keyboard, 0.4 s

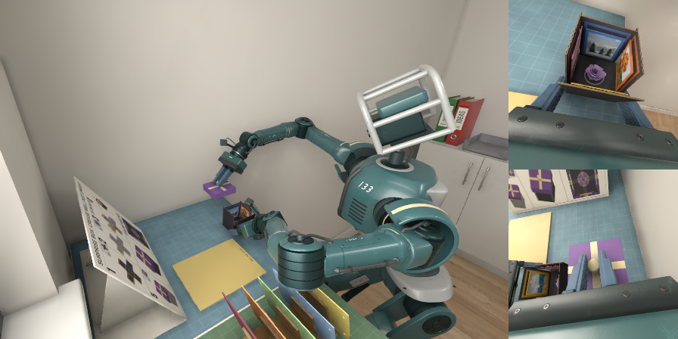R -128 483 908, -56 67 -49, -67 0 75, 18. L -25 606 792, -48 58 65, 80 0 60, 84. Base. Camera 624, 1 42 91, 100 -3 0

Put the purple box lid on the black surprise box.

R> d7 r1 s6 j1 x18 L> x10
